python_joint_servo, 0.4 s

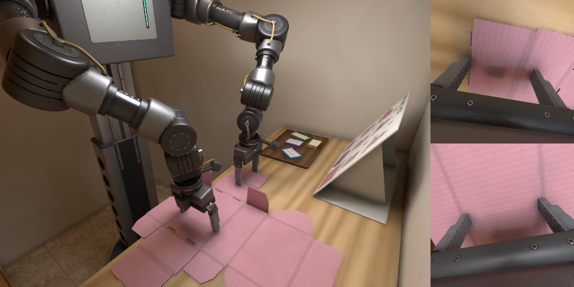R joints 69 8 -117 71 -48 -5 58, 493 -61 16, -2 17 -99, 99 11 0, 110. L joints 73 21 -124 86 -47 -12 -19, 464 190 14, 0 -4 -100, 11 -99 4, 97. Torso joints 931. Base. Camera 887 -367 488, -65 62 -45, 70 71 -3
right.servo_j([1.209, 0.134, -2.037, 1.236, -0.830, -0.087, 1.004])
right.gripper.move(0.110)
left.servo_j([1.270, 0.359, -2.164, 1.497, -0.819, -0.217, -0.328])
left.gripper.move(0.097)
torso.move(0.931)
base.move(0.000, 0.000, 0.000)

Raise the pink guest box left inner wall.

right.servo_j([1.187, 0.127, -2.047, 1.199, -0.807, -0.077, 0.980])
left.servo_j([1.289, 0.365, -2.152, 1.519, -0.831, -0.210, -0.318])
left.gripper.move(0.096)
torso.move(0.930)
